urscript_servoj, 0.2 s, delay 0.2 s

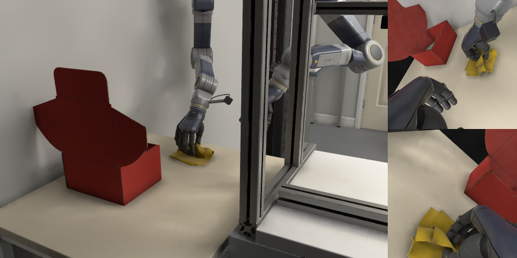R joints -39 -11 7 88 -26 -46 45, 393 -81 24, 3 0 -100, 100 1 3, 16, tips 15 31 124, 21 62 125, 4 62 125, -13 63 121, -28 65 109. L joints -83 -34 59 110 42 -56 -23, 365 133 133, 0 0 -100, -67 74 0, 39, tips 15 -20 124, 21 -74 125, 4 -74 125, -13 -75 122, -28 -76 109. Torso joints 742. Base. Camera 1452 559 549, -81 -49 -34, -51 86 -3
servoj([-0.6819, -0.1869, 0.1190, 1.5426, -0.4517, -0.8115, 0.7860]) # right
rq_move(213) # right
set_thumb([0.015, 0.031, 0.124]) # right
set_index([0.021, 0.062, 0.125]) # right
set_middle([0.004, 0.062, 0.125]) # right
set_ring([-0.013, 0.063, 0.121]) # right
set_little([-0.028, 0.065, 0.109]) # right
servoj([-1.4508, -0.5862, 1.0331, 1.9184, 0.7263, -0.9823, -0.3940]) # left
rq_move(151) # left
set_thumb([0.015, -0.020, 0.124]) # left
set_index([0.021, -0.074, 0.125]) # left
set_middle([0.004, -0.074, 0.125]) # left
set_ring([-0.013, -0.075, 0.122]) # left
set_little([-0.028, -0.076, 0.109]) # left
set_torso([0.742])
set_base([0.000, 0.000, 0.0000])

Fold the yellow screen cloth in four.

servoj([-0.6813, -0.1823, 0.1202, 1.5380, -0.4510, -0.8109, 0.7840]) # right
rq_move(194) # right
set_thumb([0.015, 0.028, 0.124]) # right
set_index([0.021, 0.066, 0.125]) # right
set_middle([0.004, 0.066, 0.125]) # right
set_ring([-0.013, 0.067, 0.122]) # right
set_little([-0.028, 0.069, 0.109]) # right
set_index([0.021, -0.073, 0.125]) # left
set_little([-0.028, -0.077, 0.109]) # left
